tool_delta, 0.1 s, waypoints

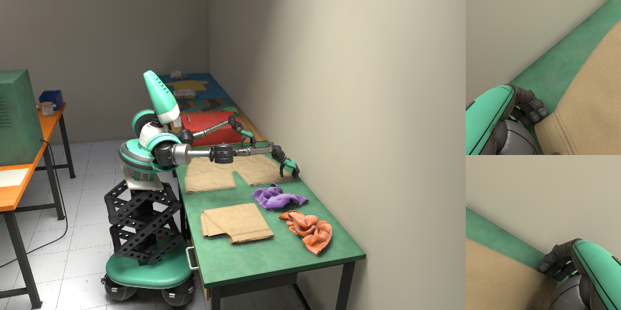R 330 1013 1859, 0 99 12, 97 -3 24, 52, tips 15 13 124, 21 80 125, 4 80 125, -12 81 122, -27 83 109. L 112 1015 2245, 1 100 0, -97 1 -24, 52, tips 15 -13 124, 21 -80 125, 4 -80 125, -12 -81 122, -27 -83 109. Base. Camera 1841, 0 43 90, 100 -1 0

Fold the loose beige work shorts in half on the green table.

R500502511497506500501t500500500i500501500m500500500r500500500 L502502509502500500499t500500500i500500499m500500500r500500500 B500500500
